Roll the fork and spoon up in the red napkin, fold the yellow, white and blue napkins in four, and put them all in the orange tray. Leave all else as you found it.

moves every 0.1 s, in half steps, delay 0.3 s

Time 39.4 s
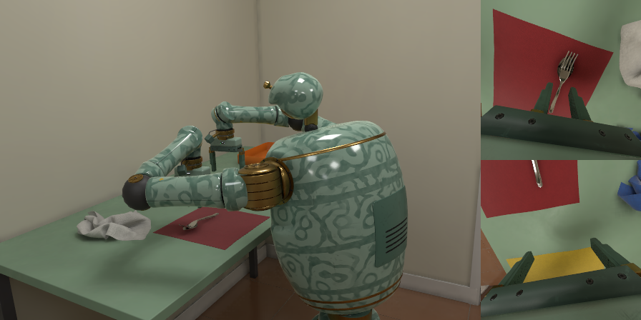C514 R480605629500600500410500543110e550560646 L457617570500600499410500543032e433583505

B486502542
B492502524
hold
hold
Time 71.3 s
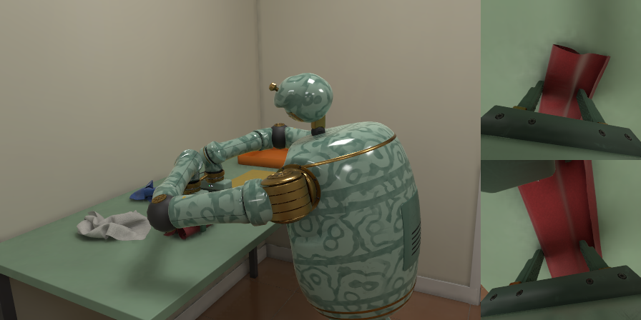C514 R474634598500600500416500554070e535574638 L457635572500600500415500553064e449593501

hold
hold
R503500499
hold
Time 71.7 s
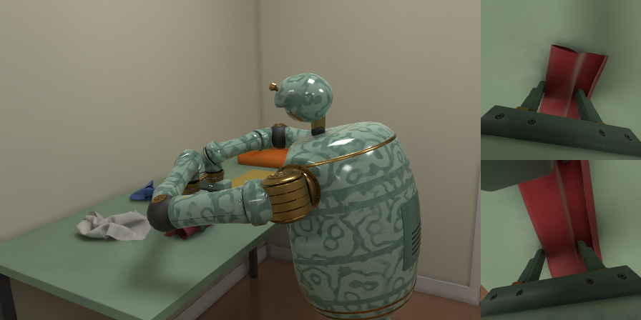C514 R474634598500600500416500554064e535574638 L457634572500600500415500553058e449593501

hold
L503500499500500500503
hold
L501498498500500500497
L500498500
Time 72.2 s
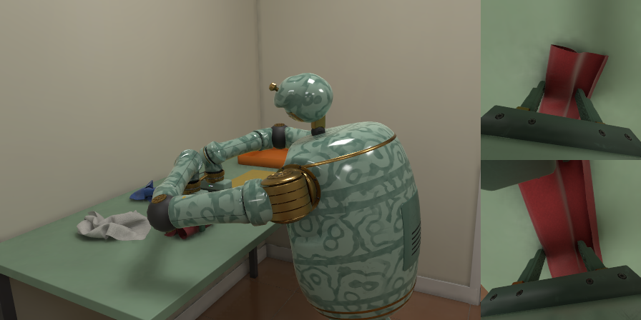C514 R474634598500600500416500554064e535574638 L457634572500600500415500553061e449593501

hold
hold
hold
hold
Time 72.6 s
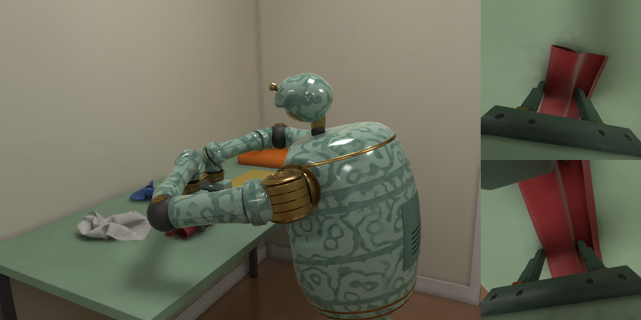C514 R474634598500600500416500554064e535574638 L457634572500600500415501553058e449593501

hold
L503500499502500501503
hold
L500498500500500500497
L500498500
hold
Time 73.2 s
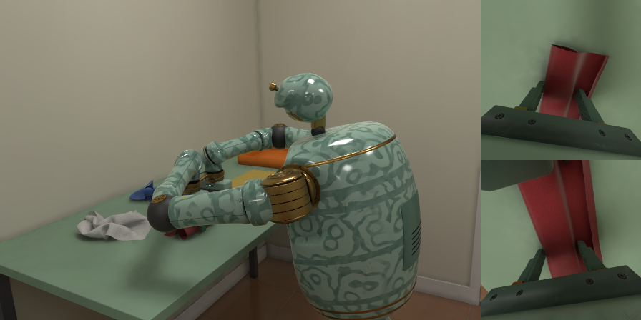C514 R474634598500600500416500554064e535574638 L457635572500600500415500553061e449593501

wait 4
L501500498500500500503
hold
hold
L502498501500500500497
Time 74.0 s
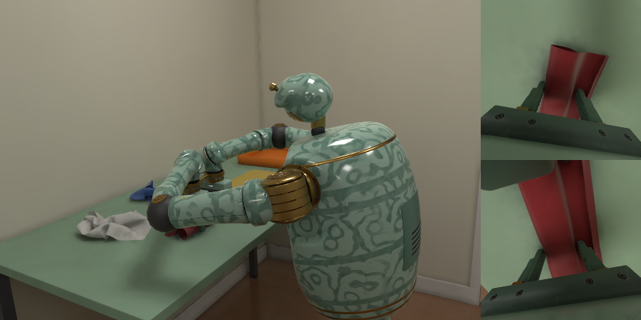C514 R474634598500600500416500554064e535574638 L457635572500600500415500553058e449593501

hold
hold
hold
hold
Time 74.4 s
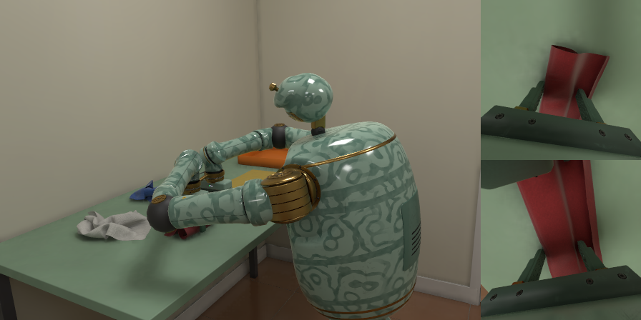C514 R474634598500600500416500554064e535574638 L457634572500600500415500553058e449593501

hold
L500500500500500500503
hold
L501498498500500500497
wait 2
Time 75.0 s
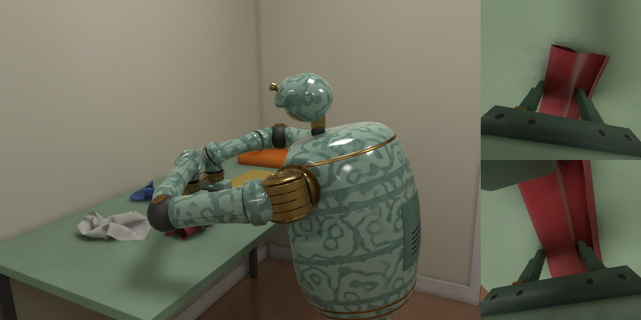C514 R474634598500600500416500554064e535574638 L457635572500600500415500553061e449593501

L502500501
hold
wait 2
L501498498500500500503
hold
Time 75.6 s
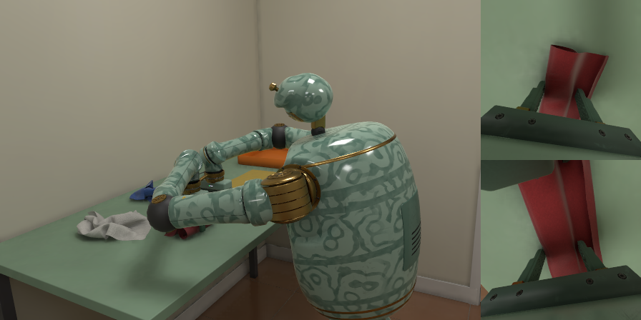C514 R474634598500600500416500554064e535574638 L457635572500600500415500553058e449593501

L500500500499500502497
hold
L502498501500500500500
hold
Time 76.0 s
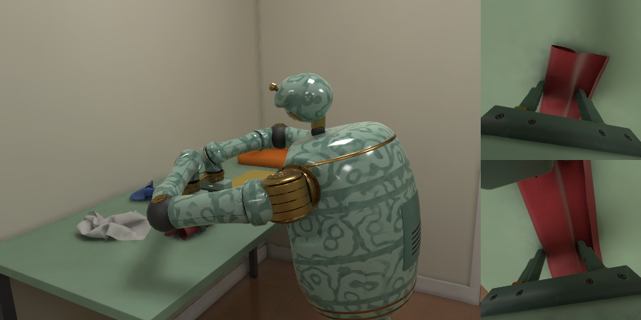C514 R474634598500600500416500554064e535574638 L457635572500600500415500553060e449593501

R500498500500500500497 L501498498500500500497
hold
R501498498500500500497 L500500500500500500497
hold
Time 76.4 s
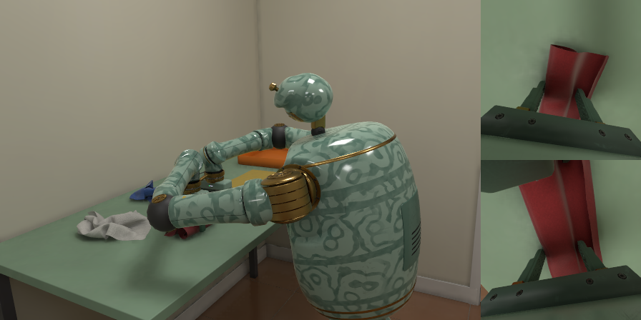C514 R474634598500600500416500554061e535574638 L457634572500600500415500553055e449593501

R502500501500500500497
R502500501 L503498499
hold
hold
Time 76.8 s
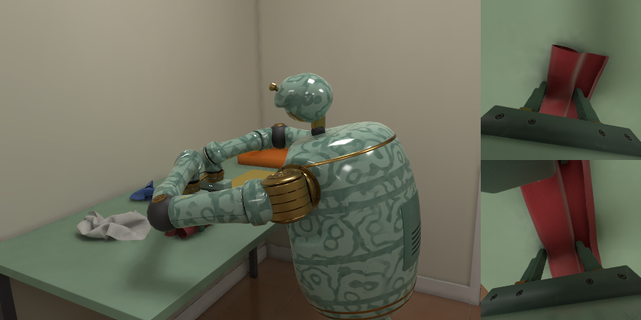C514 R474634598500600500416500554055e535574638 L457635572500600500415500553052e449593501

R501498498502500501497 L500500500500500500497
hold
R500498500500500500497
L501498498500500500497
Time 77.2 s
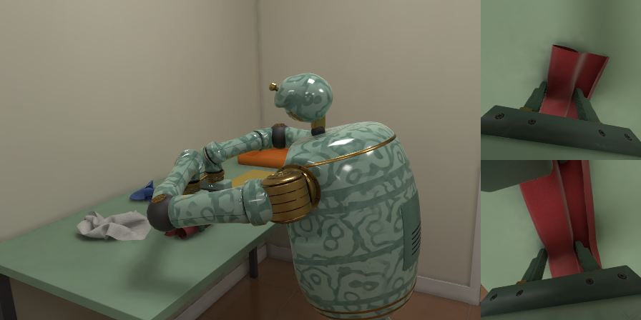C514 R474634598500600500416500554052e535574638 L457635572500600500415500553052e449593501

hold
hold
R503500499500500500497 L502500501500500500497
hold
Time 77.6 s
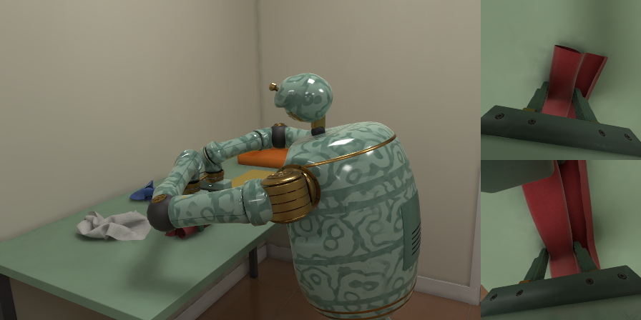C514 R474634598500600500416500554049e535574638 L457634572500600500415500553046e449593501

R500500500500500500497 L503498499500500500497
L501498498
R501498498500500500497
R503498499
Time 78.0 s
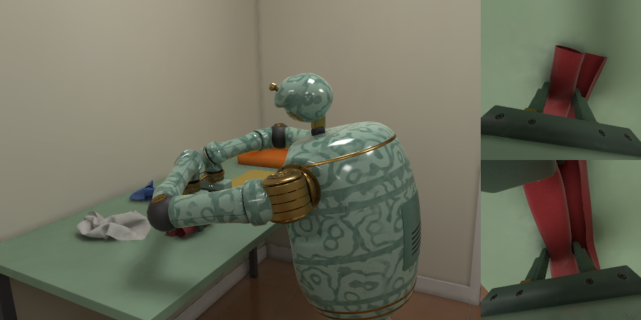C514 R474634598500600500416500554043e535574638 L457634572500600500415500553041e449593501

hold
hold
R500500500500500500497 L502500501502500501497
hold
R501498498500500500497 L501498498500500500497
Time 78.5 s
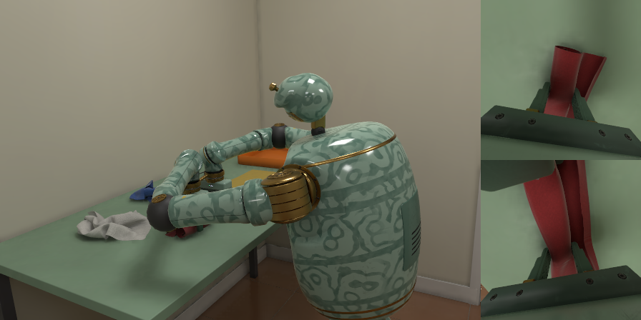C514 R474634598500600500416500554041e535574638 L457634572500600500415500553041e449593501

L501498498500500500497
hold
R502500501 L502500501500500500497
R502500501500500500497
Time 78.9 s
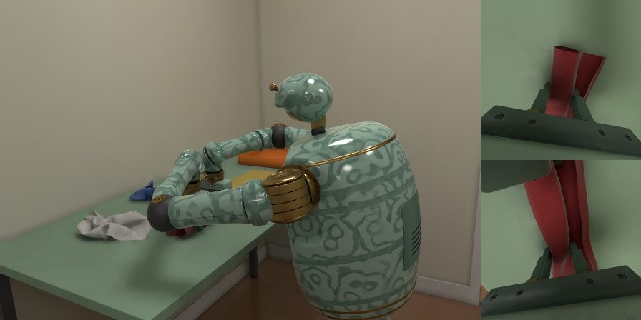C514 R474634598500600500416500554035e535574638 L457634572500600500415500553037e449593501

L500500500
R501498498500500500497 L500500500500500500497
hold
L501498498500500500497
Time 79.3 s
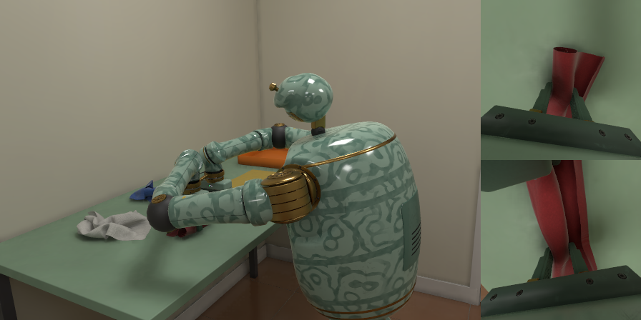C514 R474634598500600500416500554032e535574638 L457635572500600500415500553034e449593501

L501498498
L500500500500500500497
L502500501
hold
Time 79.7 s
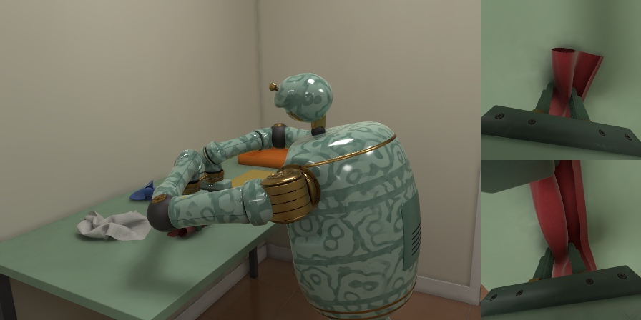C514 R474634598500600500416500554029e535574638 L457634572500600500415500553029e449593501

hold
hold
R500498500500500500497 L500498500500500500497
hold
L501500498500500500497
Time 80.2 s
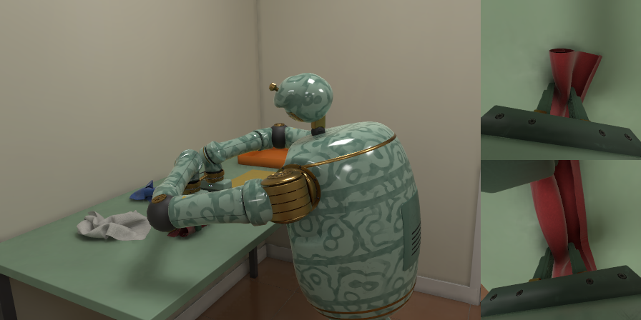C514 R474634598500600500416500554029e535574638 L457635572500600500415500553026e449593501

R503500499500500500497 L503500499
L503500499500500500497
R500500500500500500497
R500500500 L500502500500500500497
